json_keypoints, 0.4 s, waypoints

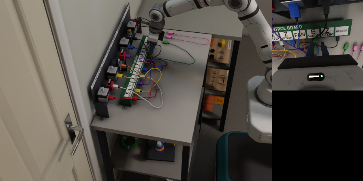R 643 -151 72, 16 -2 -99, -10 -99 0, 23. Base. Camera 438 1260 1314, 14 -66 -73, -99 -15 -6
{"arm": {"points": [623.6, -149.2, 190.8, 645.1, -130.3, 72.3, 640.7, -172.6, 72.4]}, "base": [0.0, 0.0, 0.000]}

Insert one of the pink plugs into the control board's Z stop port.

{"arm": {"points": [573.9, -292.4, 190.6, 598.0, -275.4, 72.4, 590.0, -317.2, 72.4]}}
